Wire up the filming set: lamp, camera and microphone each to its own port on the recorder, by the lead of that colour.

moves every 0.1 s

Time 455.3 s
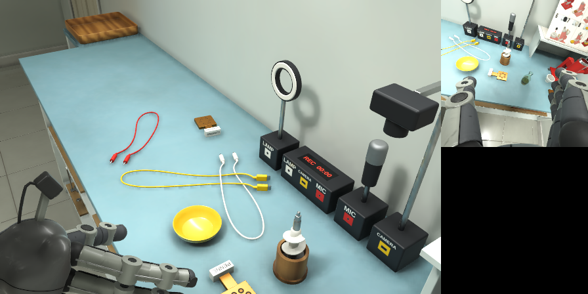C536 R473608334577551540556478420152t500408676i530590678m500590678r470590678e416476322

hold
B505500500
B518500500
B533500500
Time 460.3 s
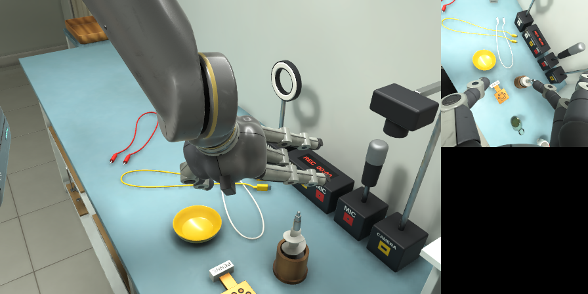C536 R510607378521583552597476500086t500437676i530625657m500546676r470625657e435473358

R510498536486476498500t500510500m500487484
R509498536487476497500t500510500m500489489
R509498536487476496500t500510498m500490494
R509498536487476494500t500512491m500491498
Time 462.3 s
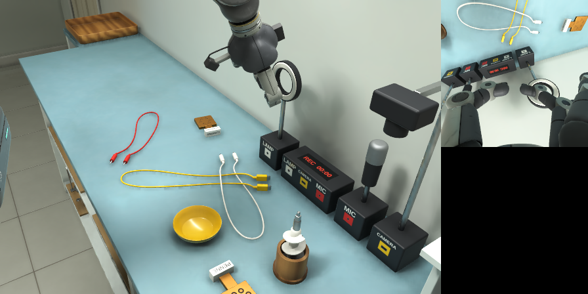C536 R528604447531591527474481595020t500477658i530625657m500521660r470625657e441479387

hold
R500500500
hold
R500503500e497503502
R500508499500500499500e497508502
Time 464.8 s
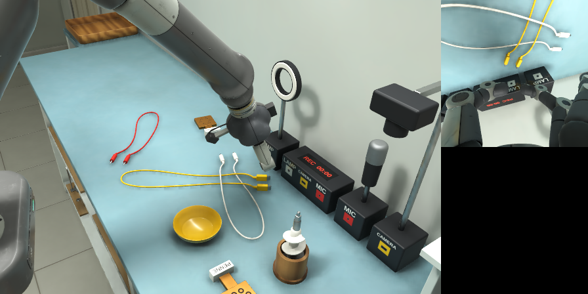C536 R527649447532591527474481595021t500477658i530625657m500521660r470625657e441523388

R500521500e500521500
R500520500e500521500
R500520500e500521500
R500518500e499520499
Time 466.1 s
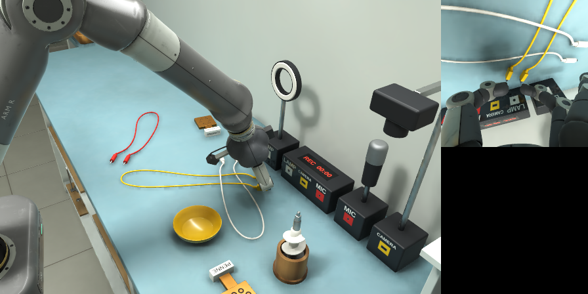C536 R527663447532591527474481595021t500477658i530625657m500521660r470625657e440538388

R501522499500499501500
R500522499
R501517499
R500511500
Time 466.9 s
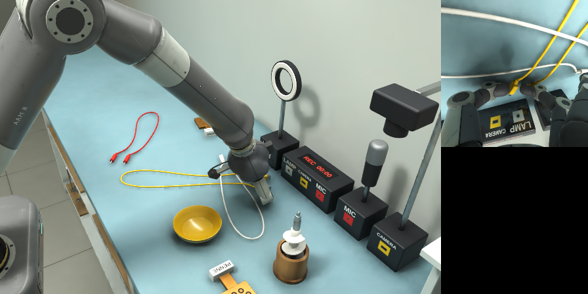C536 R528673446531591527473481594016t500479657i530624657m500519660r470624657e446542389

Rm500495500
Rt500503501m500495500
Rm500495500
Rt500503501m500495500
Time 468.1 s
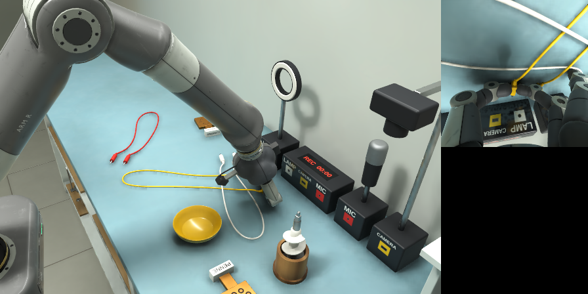C536 R531673443528592528458485590005t500484657i530609669m500512659r470609669e449543384

R511501489497487498500i500492505r500492505
R509501491497489498500t500504499i500492505r500492505
R506502494498493499500t500504498i500494503r500493504
R503502496499496499500t500502499i500497502m500495498r500502499
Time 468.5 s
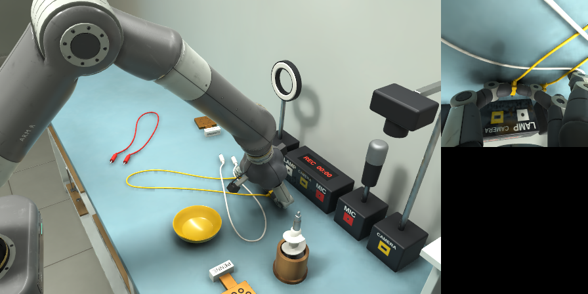C536 R535673440525592529446488583005t500483657i530610668m500512660r470600674e453545379

Rt500499500i500506496m500502499r500515490
Rt500496500m500506500r500519488
Rt500496501i500510493m500506501r500517487
Rt500496501i500510492m500505501r500511491
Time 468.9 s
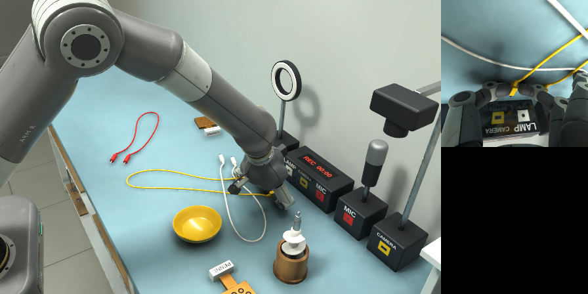C536 R535673439526592529445489583013t500481657i530619662m500517660r470620661e454545378

Ri500509492m500502500
R500496500i500503497
R500490500t500497502i500504496
R500481500502500500500t500499501r500505496
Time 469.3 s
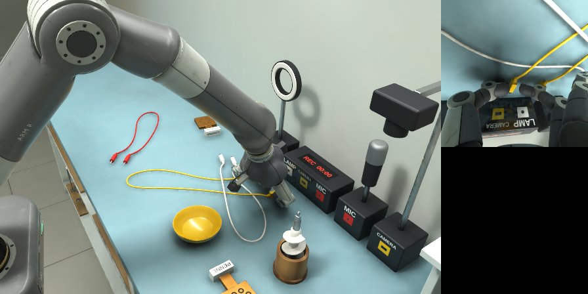C536 R535670440526592529445489583017t500478658i530622660m500519660r470621661e452544378

R500475499505501499500
R500478498505501499500t500501499i500503497
R500484499504500499500r500501499
R500492501t500501500
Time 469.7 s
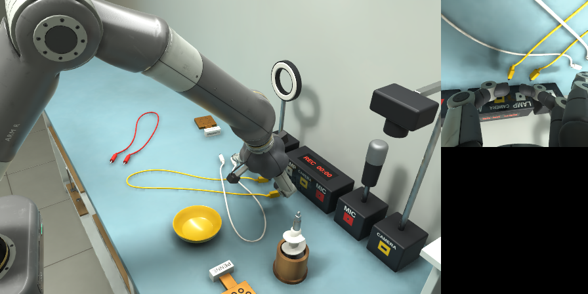C536 R535662439528590535446485583017t500479658i530621660m500519660r470625657e449541373

hold
Ri500503497
hold
hold
R500502500500503500500i500503497
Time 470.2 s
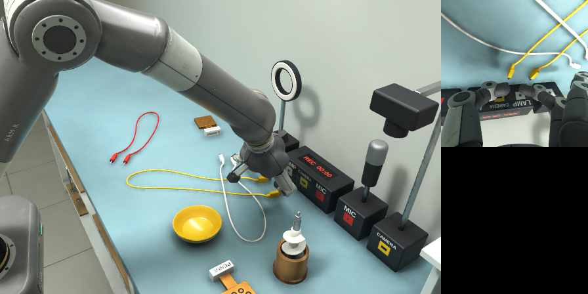C536 R535661439528590535446484583016t500479658i530620662m500519660r470625657e449540372

R500505500500506500500
R500508501500510500500i500503497
R501510500500513500500i500503497
R500511500500511500500i500503497
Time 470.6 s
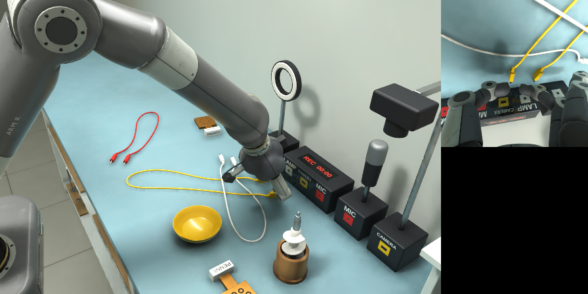C536 R535665439532590530460484590016t500479658i530617663m500519660r470625657e448540378

R500511500500508500500i500503497
R501508500
R500506500i500505496
R500505500i500506495
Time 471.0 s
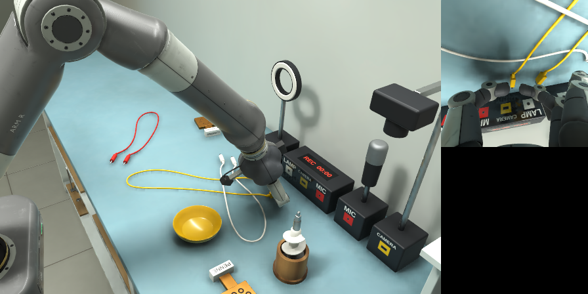C536 R535669439534590529465484592016t500479658i530617664m500519660r470625657e448541381

R499505501
R499503503i500505496
R499501504500501500500i500505496
R498500505i500505496
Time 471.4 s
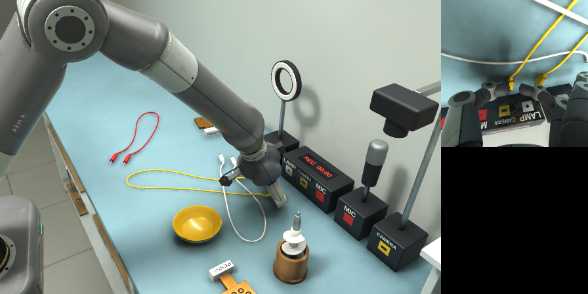C536 R535670441534590529465484592016t500479658i530622660m500519660r470625657e448542382

R498500505i500503497
R498500505
R499500505
R498501505
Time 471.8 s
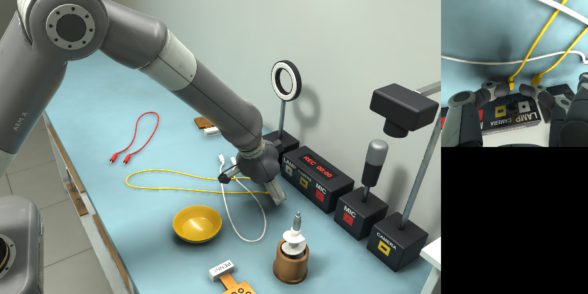C536 R534670443534590528465484592016t500479658i530624657m500519660r470625657e448542384

R498502504
R498502504499500499500
R499502504498500499500
R499501503
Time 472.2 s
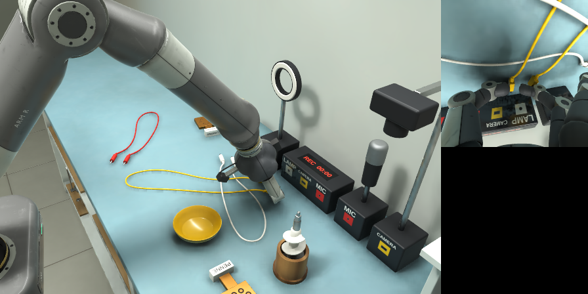C536 R533671445535590527465486593016t500479658i530624657m500519660r470625657e447542387

hold
hold
hold
R502503499500501501500
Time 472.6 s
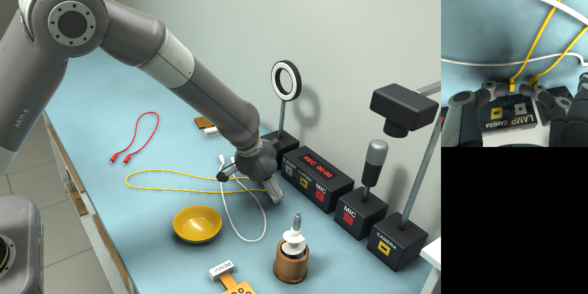C536 R533671445535590527465486593016t500479658i530624657m500519660r470625657e447542387

R503505498499502502500t500504500m500496501
R502504499499502501500t500505500m500495500
Rt500505500m500495500
Rt500504500m500495500
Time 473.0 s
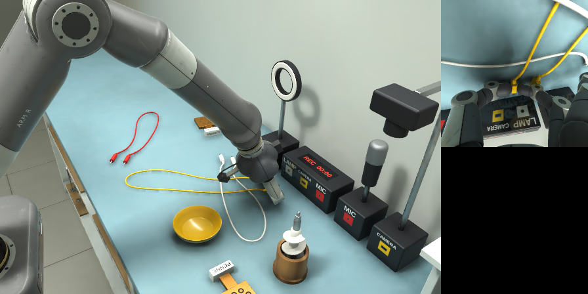C536 R534672444534590525467486594008t500483658i530624657m500514660r470625657e448543389

R501501499t500499499m500499499
Rt500501498i500497503m500496497r500497502
Rt500504497i500493506m500492496r500493506
Rt500505497i500493506m500492496r500493506
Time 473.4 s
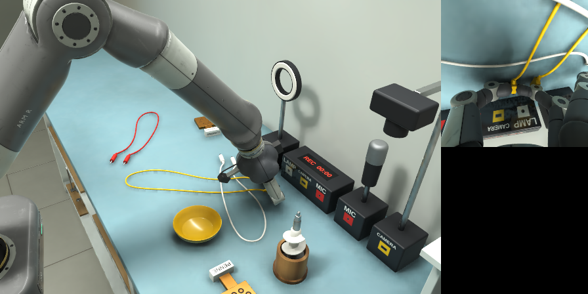C536 R534672444534590526467486593006t500484657i530620661m500513659r470620661e448543388

Ri500492506m500492497r500492506
R501500498500497500500t500505498i500492506r500492506
R502500495499493500500i500492506r500492506
R503499492499489500500t500506497i500492505r500492505
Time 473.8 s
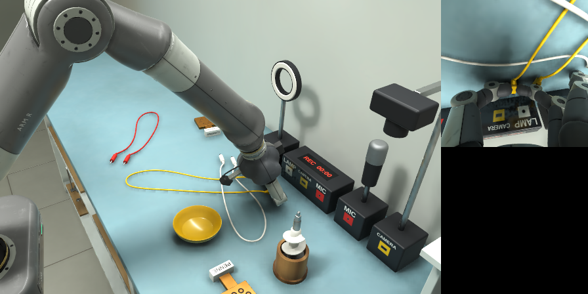C536 R535672443532591527461487591005t500484657i530611668m500512659r470611668e449544386

R503498491499486499500t500504498i500492505m500495498r500492505e510502479
R503499489499484499500i500493504m500494497r500492505e511503478
R503501489499485499500t500505498i500492504m500492497r500492504e512504477
R503502491499488500500m500493497r500495503
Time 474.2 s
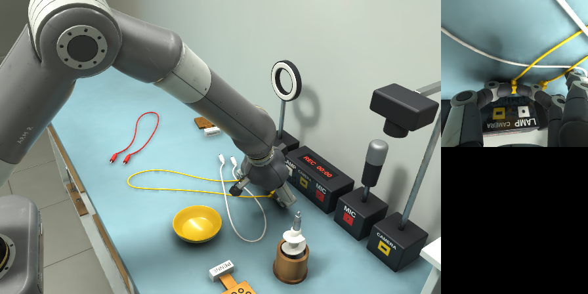C536 R536672439527591532442488580005t500484658i530606671m500512659r470600674e454545376

R502502493499492500500i500494503r500498501
R501502496499496499500t500503498i500501500m500496497r500506496
Rt500498499i500509494m500501499r500515491
Rt500496500i500511493m500505500r500521485
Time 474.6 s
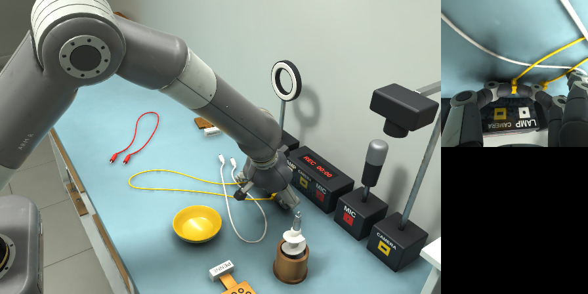C536 R536672437525591533437489577008t500483657i530610668m500514659r470611668e456546372

Rt500496501i500511493m500506501r500518486
Rt500496501i500513489
Rt500498500i500508493
Rm500501500
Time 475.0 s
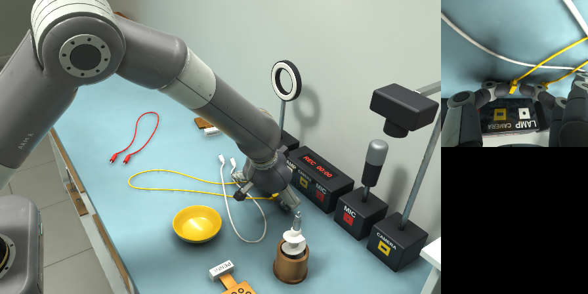C536 R536672437525591533437489577016t500479658i530621660m500519660r470624657e455546373

R500499500m500499500
R500495500m500499500
R500491500501501500500i500503497
R500485500502504501500
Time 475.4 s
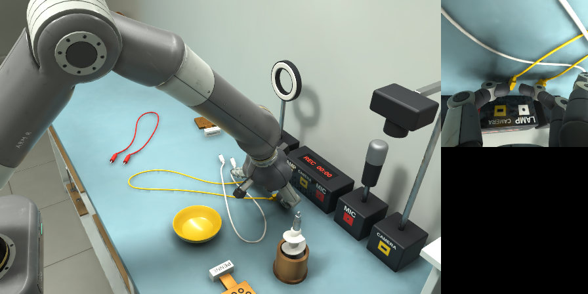C536 R536670437526591534438489578016t500479658i530623659m500518660r470624657e454545372

R501482499503506501500
R501485499503507501500
R500491499503506501500
hold
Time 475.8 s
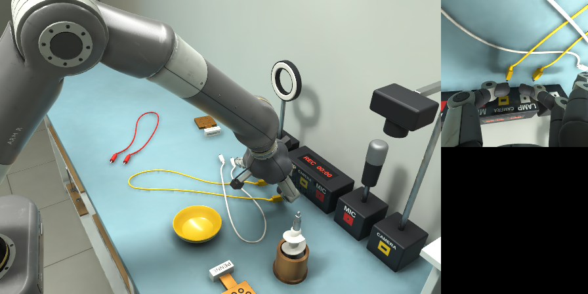C536 R536664437528589535446484583016t500479658i530622659m500518660r470624657e451542371

hold
R500500500
hold
hold
R500501499500503500500
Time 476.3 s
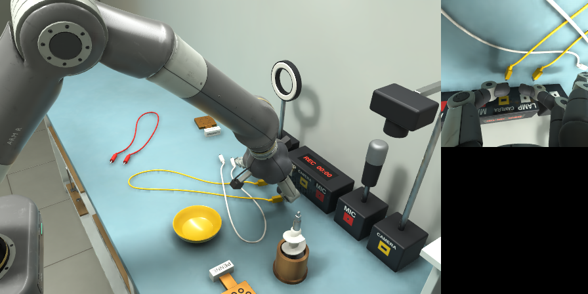C536 R536664437528589535446484583016t500479658i530622659m500518660r470624657e451542371

R500502498500507500500
R499504497500511500500
R500505496500514500500
R500506496500513500500
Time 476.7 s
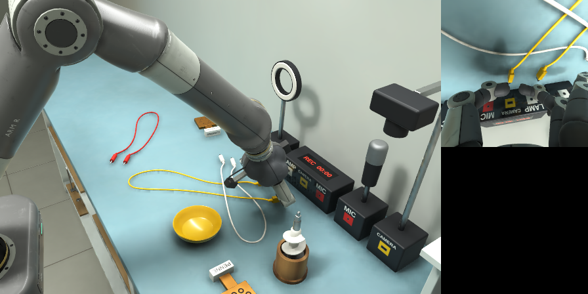C536 R537666435533589530462484591016t500479658i530622659m500518660r470624657e448540376

R499506497500510500500
R500506498500506500500
R500505500
R500505500
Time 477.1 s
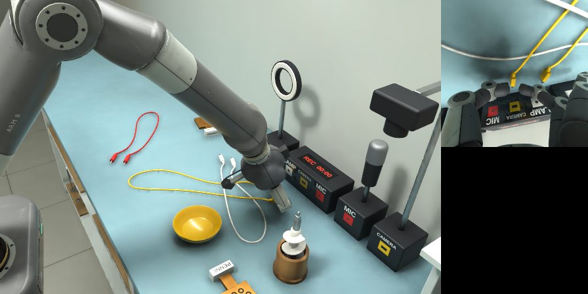C536 R537668435535589527468484593016t500479658i530622659m500518660r470624657e447541380

R499504501
R499503503
R498501505
R498500506
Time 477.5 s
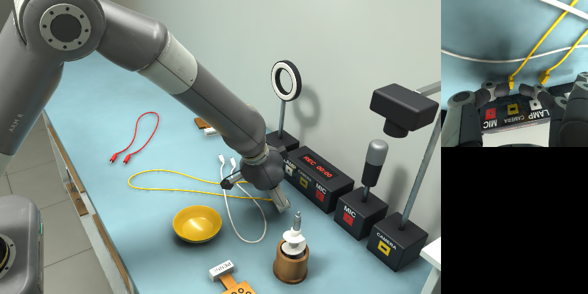C536 R536669436535589527468484593016t500479658i530622659m500518660r470624657e448541381

R499499505
R499500505
R499501505
R499501504
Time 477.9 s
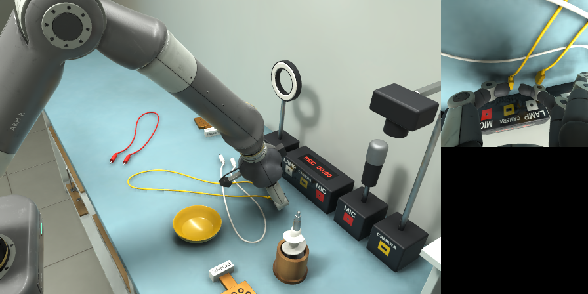C536 R535670439535589527468484593016t500479658i530622659m500518660r470624657e448541383

R499501504
R498502504499500500500
R498502504498500499500
R499501503
